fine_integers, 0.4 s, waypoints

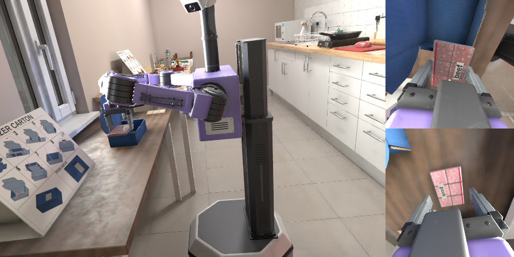R 636 -336 56, 0 0 -100, 100 5 0, 94. L 480 15 101, -1 0 -100, -100 0 1, 81. Base. Camera 66 1115 453, 8 -94 -33, -99 -4 -12
63562,-33554,5623,21635,22769,-1,9400,47977,1499,10076,22212,-22185,-98,8146,0,0,0

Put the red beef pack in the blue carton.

63558,-33564,5644,21641,22771,5,9400,48912,-12050,8488,22176,-22239,42,7559,-2,0,-1
